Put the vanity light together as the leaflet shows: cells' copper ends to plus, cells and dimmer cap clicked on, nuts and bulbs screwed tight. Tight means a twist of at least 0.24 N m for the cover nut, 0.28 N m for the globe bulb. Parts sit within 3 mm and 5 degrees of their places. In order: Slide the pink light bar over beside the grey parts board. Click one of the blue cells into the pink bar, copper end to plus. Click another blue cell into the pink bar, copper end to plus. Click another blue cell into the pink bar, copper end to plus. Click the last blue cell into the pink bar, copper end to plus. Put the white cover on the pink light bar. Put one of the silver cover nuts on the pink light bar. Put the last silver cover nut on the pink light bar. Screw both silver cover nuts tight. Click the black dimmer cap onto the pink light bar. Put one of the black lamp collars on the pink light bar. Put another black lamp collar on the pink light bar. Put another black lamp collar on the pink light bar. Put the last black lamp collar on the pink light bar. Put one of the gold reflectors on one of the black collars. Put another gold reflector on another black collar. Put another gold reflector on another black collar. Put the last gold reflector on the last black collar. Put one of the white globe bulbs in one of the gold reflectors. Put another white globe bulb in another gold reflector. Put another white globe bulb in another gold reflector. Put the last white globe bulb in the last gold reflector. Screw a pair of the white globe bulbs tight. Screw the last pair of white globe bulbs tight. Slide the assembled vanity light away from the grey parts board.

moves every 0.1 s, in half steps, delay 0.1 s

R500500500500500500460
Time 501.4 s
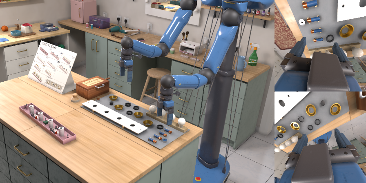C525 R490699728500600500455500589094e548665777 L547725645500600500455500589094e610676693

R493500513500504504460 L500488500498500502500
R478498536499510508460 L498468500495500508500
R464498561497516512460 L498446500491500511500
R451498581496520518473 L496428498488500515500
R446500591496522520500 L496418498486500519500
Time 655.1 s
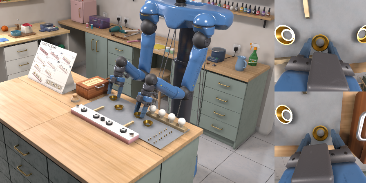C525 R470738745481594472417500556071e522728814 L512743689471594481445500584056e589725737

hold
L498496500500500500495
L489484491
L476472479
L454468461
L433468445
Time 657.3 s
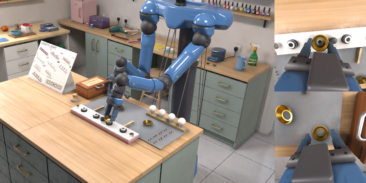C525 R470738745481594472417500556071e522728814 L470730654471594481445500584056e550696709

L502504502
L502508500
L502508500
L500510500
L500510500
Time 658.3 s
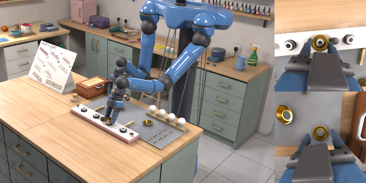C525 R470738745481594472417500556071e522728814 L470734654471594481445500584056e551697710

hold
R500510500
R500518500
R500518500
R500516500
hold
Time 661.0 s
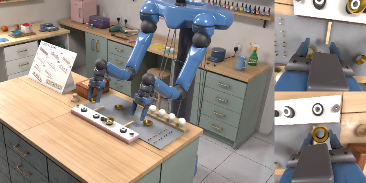C525 R437729702481594473417500556057e491707773 L514734663475594475429500570071e581721724

R454496441 L557518512500492498500
R470502463 L535514508
R486508482 L520510504500498500500
R497510494 L510506503
R500508498 L504502502
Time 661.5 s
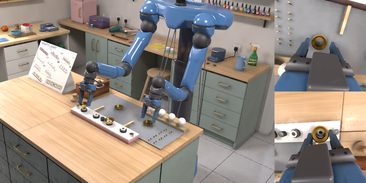C525 R428729690481594472417500556057e486699767 L526738665477594474426500567071e588724729

L502502500
hold
L500500500
R500500502
hold
hold
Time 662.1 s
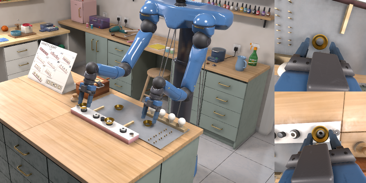C525 R428730690481594472417500556057e486699767 L526738665477594474426500567071e588724729

hold
R500500500
R502504502
R502506502
R500508502
R500508502
R500510500
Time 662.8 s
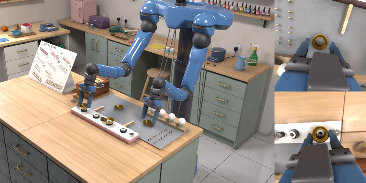C525 R428732691481594472417500556057e486700768 L526738665477594474426500567071e588724729

R500510500
R500510500
R500506500
hold
hold
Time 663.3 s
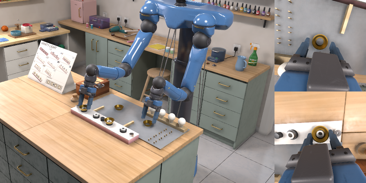C525 R428734690481594472417500556057e487700768 L526738665477594474426500567071e588724729

R500504502500500500500 L500510500
L500520500
L500520500
L500514502
hold
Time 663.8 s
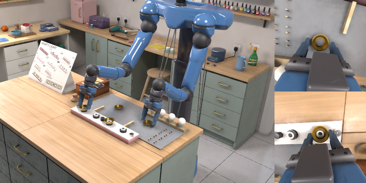C525 R428734690481594471417500556057e487701768 L526742665477594474426500567071e589724731

L500502500
R500504500500500500510 L500500498500498500481
hold
hold
hold
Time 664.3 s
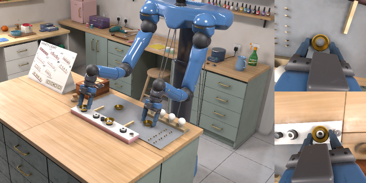C525 R428734690480594471417500556057e487701768 L526742665477594474425500566060e590724731

hold
R500500500
R502494502500500500504 L498496500
R504480502 L490486495500500500494
R510466505 L481474486
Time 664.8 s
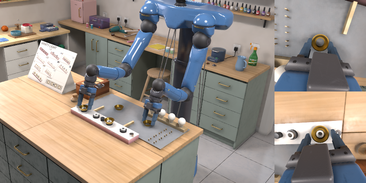C525 R429733691481594471417500556071e487701768 L525741665477594474425500566057e588724730

R533468513500494500500 L461468468
R560480524502490500500 L443466452
R577494530502488500500 L433468445
R589504535500488498500 L432470443
R593512538500488498500 L430472440
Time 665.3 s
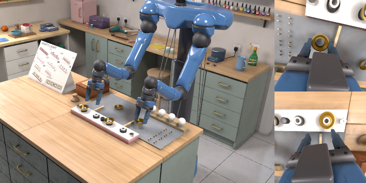C525 R445728697483594470413500549071e495709774 L510733652478594475425500566057e574715716

R593516538500486500500 L430474442
R591518536500486500500 L432480443
R591522536500486498500 L435484447
R589524535500488498500 L450492459
R581524533500488500500 L467500472
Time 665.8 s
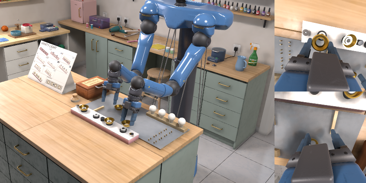C525 R470734707487594468408500538071e509720787 L493728637478594475425500566057e560701704

R564520527500490500500 L485506488
R542516518500494498500 L496508498
R525512511 L500508500
R514508503500498500500
R506506501 L500502500
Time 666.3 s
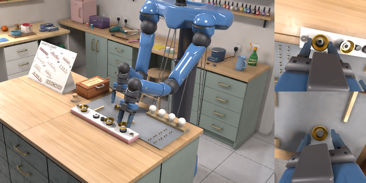C525 R481738712489594467406500533071e515723794 L490730636477594474425500566057e559699703

R502504502
hold
hold
hold
L502500500
L502504502
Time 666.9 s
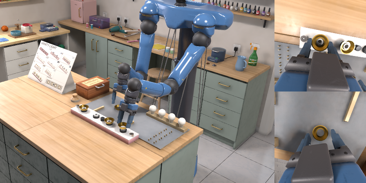C525 R481738712489594467406500533071e515724794 L490730636478594474425500566057e559699703

L502506502
L500508502
L500508500
L500508500
L500508500
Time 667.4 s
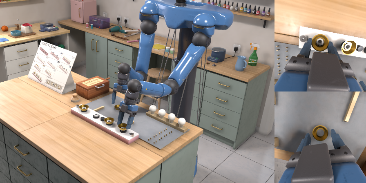C525 R481738712489594467406500533071e515724794 L491732636478594474425500566057e560700704

L500508500
L502506500
hold
hold
hold
R500510498
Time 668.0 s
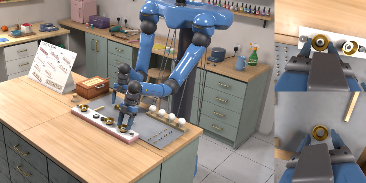C525 R481738712489594467406500533071e515724794 L491734636477594474425500566057e560700704

R500518498
R500518498
R500514500
R502508500
hold
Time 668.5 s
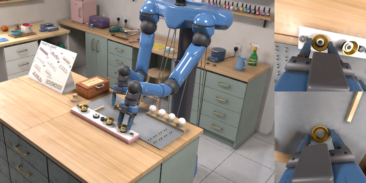C525 R481742711489594467406500533071e516724796 L491734636477594474425500566057e560700704

hold
R500500500502500500481 L500500500500500500510
hold
R500500500500500500500
hold
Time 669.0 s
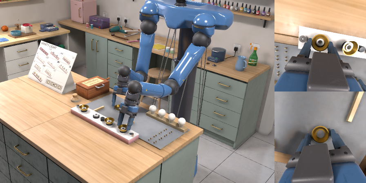C525 R481743711489594468406500533071e516724795 L491734636477594474425500566066e560700704

hold
hold
hold
hold
hold
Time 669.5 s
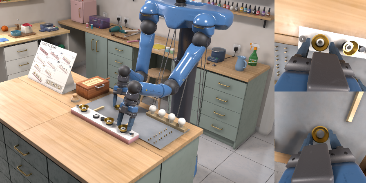C525 R481743711489594468406500533056e516724795 L491734636477594474425500566067e560700704

hold
R498496500500500500495 L502498502
R493484491 L506484505
R482472478 L517472508
R464468456 L544470519498500502500
R450468439 L569476531498500504490
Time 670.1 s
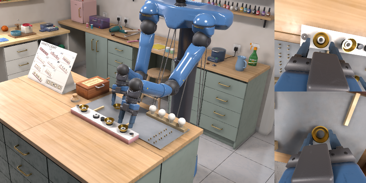C525 R477738706489594468406500533056e512721788 L496729638477594473425500566067e563703705

R443468428 L585482537496500504500
R441470426 L592486540496500504500
R439472425 L594490542496500504500
R439476425 L594490544496500504500
R439480425 L594490544498500504500
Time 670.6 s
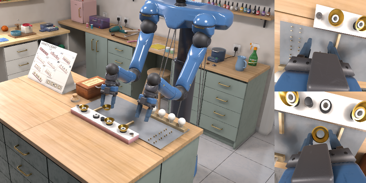C525 R460730686489594468406500533056e500708769 L520725649473591469425500566057e579717716

R441484428 L596492542498500502500
R454490443 L596494542496500502500
R468498460 L594496542496500504500
R484504480 L594498544496500504500
R495508493 L590498542496500504500
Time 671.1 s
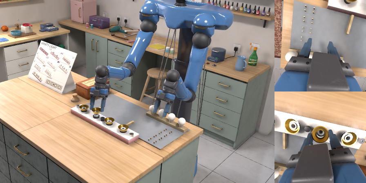C525 R449729672489594468406500533056e493695758 L546723661470589465425500566057e596725730

R500506500 L573500534
R500504502 L554502524498500502500
R500504500 L533504515
L517504508
L508502503
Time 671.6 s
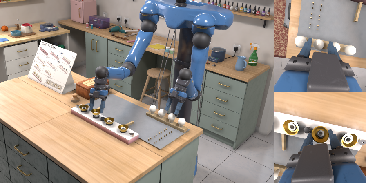C525 R449730672489594468406500533056e493696759 L559724667468587464425500566057e603728740

R500498500 L504502502
hold
L502500500
hold
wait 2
R500502500
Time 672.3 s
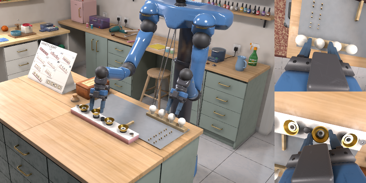C525 R449730672489594468406500533056e493696758 L560724667468588464425500566057e604728740

R500506500
R500508500
R500508500
R500508502
R502508502
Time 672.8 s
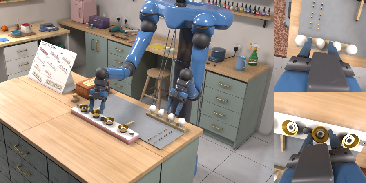C525 R449732672489594468406500533056e493696759 L560724667468588464425500566057e604728740

R502510500
R500508500
R500504500
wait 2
R500502500500500500511
hold
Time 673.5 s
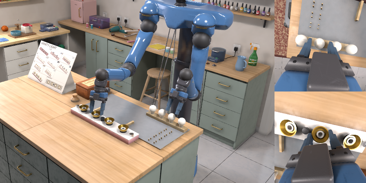C525 R449734672489594468406500533056e493696759 L560724667468588464425500566057e604728740

hold
hold
hold
hold
R502490502 L513494495498500498500
R504474500 L533486487493498493500
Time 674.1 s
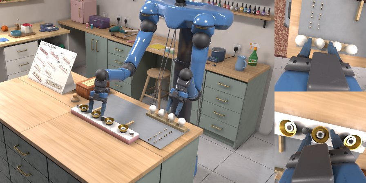C525 R449734672489594468406500533067e493696759 L560724667468588464425500566057e604728740

R520466500500498500500 L561484478489496487500
R548466503502494500500 L588490469486494480500
R578472508504490500490 L590496467486494480500
R604476509506488499500 L573500473490494483500
R620482508506488499500 L550504483491496487500
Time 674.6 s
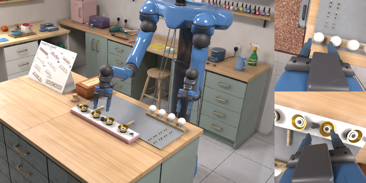C525 R462726673490595469404499528067e500700759 L579722660482587453424518562057e605728741

R628488509506486499500 L527506491495498493500
R631492512506484499500 L513506495
R632492510506484499500 L504504498498498498500
R632494510506484499500
R632496510506486499500 L500500500500500500500
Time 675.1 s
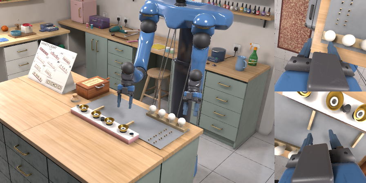C525 R497723675495596473401498514057e516705760 L584723658487586450424524560057e606728743

R634500510504486498500
R632500510502484498500
R626500511502484498500
R616502510502486498500
R596506508502488498500
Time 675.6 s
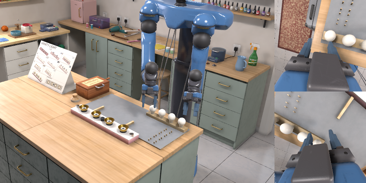C525 R533723678499597476400499500057e531707761 L584723658487586450424524560057e606728743

R570506505502492496500
R544506503504496498500
R520504502
R506502501502498498500
R502500500502498498500
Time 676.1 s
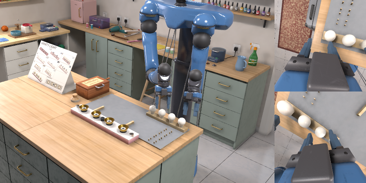C525 R547724679501598478400500495057e536706761 L584723657487586450424523560057e606728743

hold
hold
hold
hold
R498514498
R498528498
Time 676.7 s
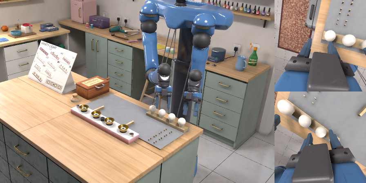C525 R547726679502598479400500494057e536706761 L584723658487586450424523560057e606728743

R500536500
R500538500
R500532502
R500520500500500500480
hold
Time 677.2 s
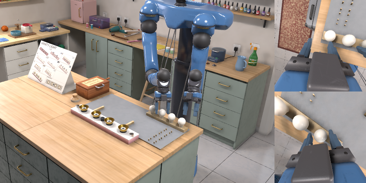C525 R547734679502598479400500494057e535708764 L584723658487586450424523560057e606728743

R500502500
hold
hold
hold
R500496500
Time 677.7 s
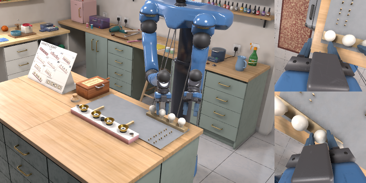C525 R547735679502598479400500494043e535708764 L584723658487586450424523560057e606728743

R500480500500500500493
R498462500
R492452501498500500500
R480450498494500499500 L496500502
R452460497492500499500 L475498509504502504500
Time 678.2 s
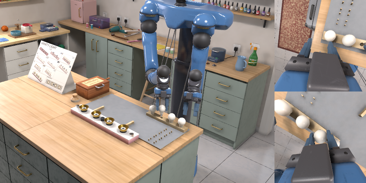C525 R545725679502597477400500494043e534707761 L584723658487586450424523560057e606728743

R422468494492500501500 L450496519509504511500
R396476491494500501500 L423496528512506517500
R380482490496502502500 L408500535514506520500
R374488491 L420502530514506518500
R374490491502500502500 L441504522510504515500
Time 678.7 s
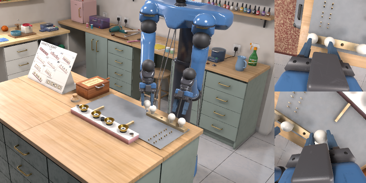C525 R517719677501596472400499495043e522705760 L565723665473588461424506565057e604728740

R374492489506500501500 L465504512505502511500
R376496491508500501500 L483504508504502504500
R376498491508500501500 L494504503502502502500
R374500491506500499500 L498504502
R372502491
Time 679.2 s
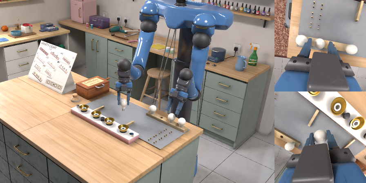C525 R482718674502598479400501494043e504696754 L560724667468587464425500566057e604728741

R376502491 L500500500
R388504492500500502500
R400506492
R424508494
R450508495
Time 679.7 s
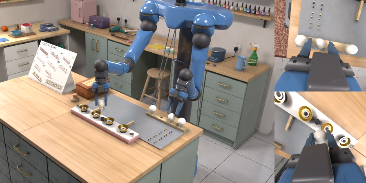C525 R453720672502598480400501494043e489684751 L560724667468587464425500566057e604728741

R474510497
R492510499
R500508500
hold
hold
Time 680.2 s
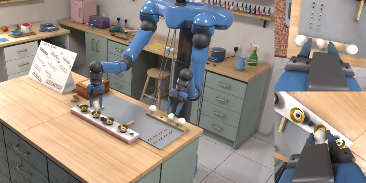C525 R449722671501598479400500494043e487682751 L560724667468587464425500566057e604728741

R500500500
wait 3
R500502500
R500506500500500498500
R500508500
R500508500
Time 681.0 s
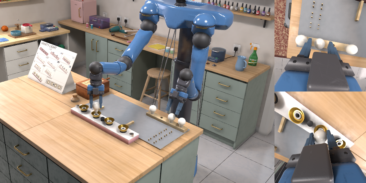C525 R449723671502598479400501494043e487682751 L560724667468587464425500566057e604728741

R502508500
R502510500
R500510500
R500508500
hold
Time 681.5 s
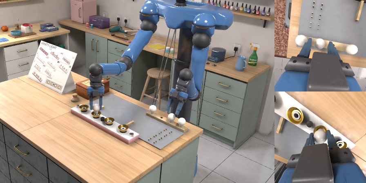C525 R449726671502598479400501494043e487683751 L560724667468587464425500566057e604728741

R500502500
hold
hold
L500514500
L498528500
L498536500
